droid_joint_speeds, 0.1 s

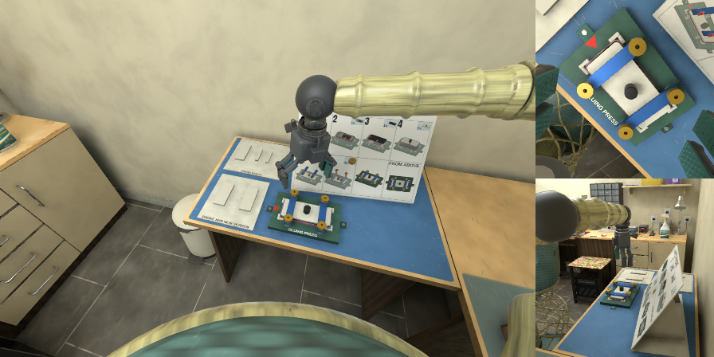R joints 112 44 76 126 -77 -83 60, 572 -101 174, 1 0 -100, 32 -95 0, 112. Torso joints 551. Base. Head 0 46. Camera 131 -1 621, 70 0 -72, 0 -100 0

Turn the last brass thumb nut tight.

[-0.01, 0.02, 0.02, 0.03, 0.00, -0.01, 0.01, 0.00, 0.005, 0.000, 0.000, 0.00, 0.00, 0.00]
